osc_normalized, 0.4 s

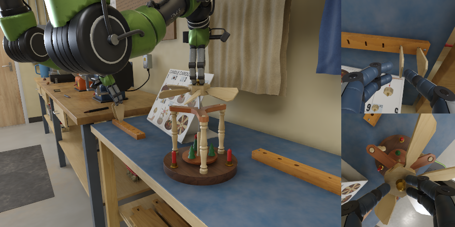R 502 -127 280, -1 0 -100, -87 -50 1, 25, tips 0 -22 145, 12 20 146, -12 20 147. L 578 443 132, 33 -10 -94, 22 97 -2, 18, tips 0 18 146, 12 -17 146, -12 -17 147. Base. Camera -72 -590 361, 68 69 -24, 71 -70 -3

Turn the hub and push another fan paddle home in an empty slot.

[0.000, 0.002, 0.000, 0.000, 0.000, 0.000, 0.60, 0.000, 0.000, 0.000, 0.000, 0.000, 0.000, 0.000, 0.000, 0.000, 0.056, -0.005, -0.154, 0.010, -0.001, 0.000, 0.72, 0.000, 0.000, 0.000, 0.000, 0.000, 0.000, 0.000, 0.000, 0.000, 0.000, 0.000, 0.000]
